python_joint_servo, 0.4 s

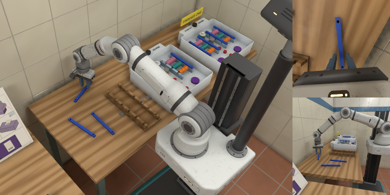R joints 81 66 65 0 49 73, 164 -676 29, 0 0 -100, 44 -90 0, 30. Torso joints 553. Base. Camera 712 370 1255, -47 -47 -75, -76 65 7
arm.servo_j([1.418, 1.158, 1.136, 0.001, 0.850, 1.272])
arm.gripper.move(0.030)
torso.move(0.553)
base.move(0.000, 0.000, 0.000)

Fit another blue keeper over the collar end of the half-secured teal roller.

arm.servo_j([1.418, 1.191, 1.119, 0.001, 0.833, 1.272])
